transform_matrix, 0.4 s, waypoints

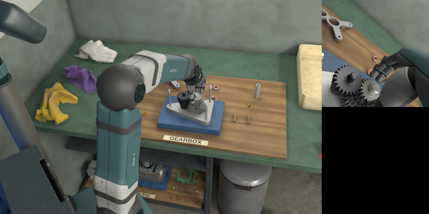R 515 272 122, 0 0 -100, 87 50 0, 49, tips 15 14 124, 24 77 125, 7 78 125. Base. Camera -69 -478 930, 37 64 -67, 83 -55 -7
matrix: -0.496 0.868 0.004 0.515 0.868 0.496 -0.005 0.272 -0.006 0.001 -1.000 0.122; gripper: 0.049; thumb: 0.015 0.014 0.124; index: 0.024 0.077 0.125; middle: 0.007 0.078 0.125
base: 0.000 0.000 0.000

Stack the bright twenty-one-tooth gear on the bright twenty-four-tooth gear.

matrix: -0.495 0.869 0.005 0.515 0.869 0.495 -0.006 0.272 -0.008 0.001 -1.000 0.122; gripper: 0.057; thumb: 0.015 0.003 0.125; index: 0.021 0.093 0.126; middle: 0.005 0.063 0.114
